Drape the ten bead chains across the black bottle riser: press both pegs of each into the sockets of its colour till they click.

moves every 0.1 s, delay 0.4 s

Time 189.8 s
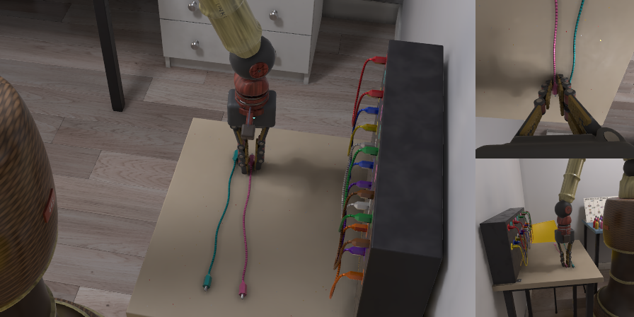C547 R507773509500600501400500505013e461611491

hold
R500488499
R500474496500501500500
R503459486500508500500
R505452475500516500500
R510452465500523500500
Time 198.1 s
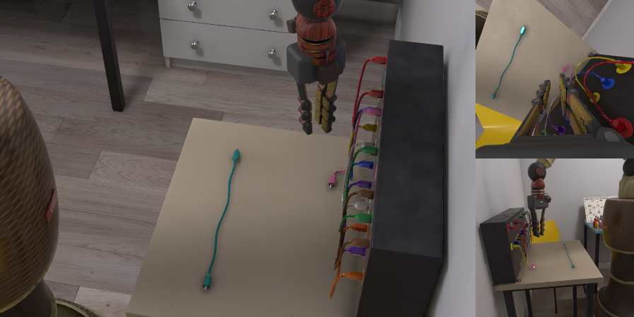C547 R536734495507600500593494537020e456590478

R516545500500516498500
R521530496
R519514494
R513503495
R507498498
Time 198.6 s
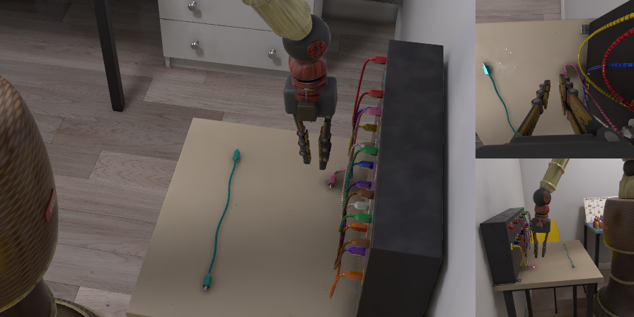C547 R539761499512599494596487476020e464608484

R501498500500500499500
hold
hold
hold
hold
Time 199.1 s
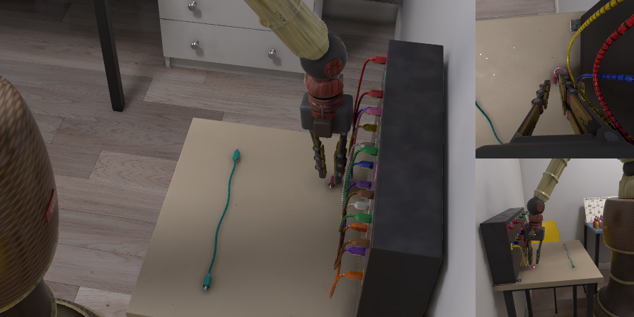C547 R546767497512599494596487474020e470619484

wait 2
R502498506500501500500
R505500511500502500500
R505503509500502500500
R500506502
R499507499
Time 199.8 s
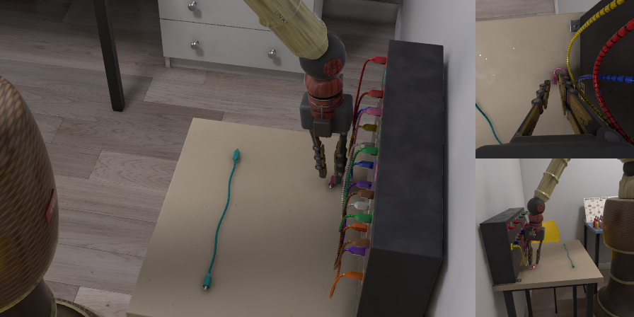C547 R546767497513599494595486474020e470619484

R499508498
R498508499
R498505500
R498502500
R498502500501500499480
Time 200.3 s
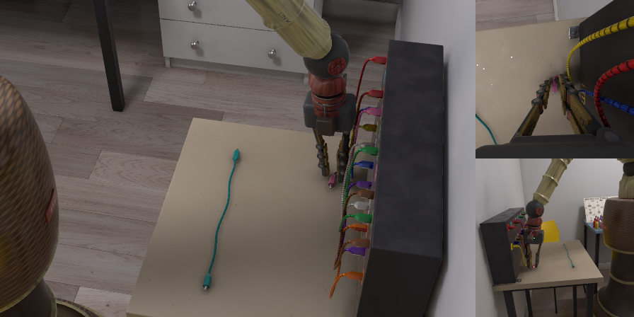C547 R548771501512599494595486472020e471623486

hold
R499501499500500500500
hold
hold
hold
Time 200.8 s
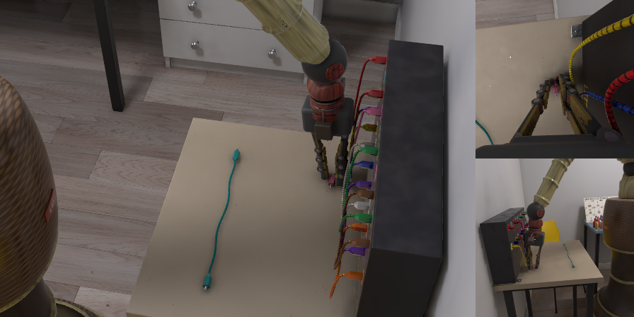C547 R548772501513599495595486472020e471625486

R499501499
hold
hold
hold
hold
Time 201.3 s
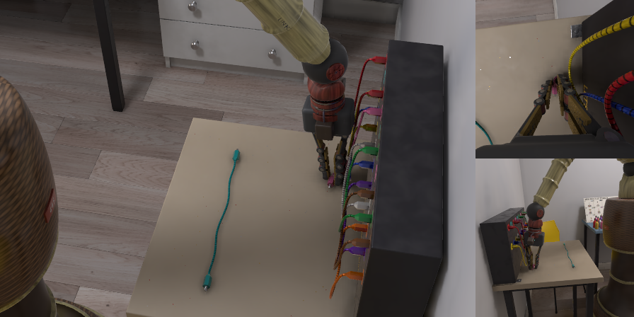C547 R548773501513599494595486472013e471625486

hold
R494490498
R490477496500497500500
R486458487500485502500
R483448476500473504500
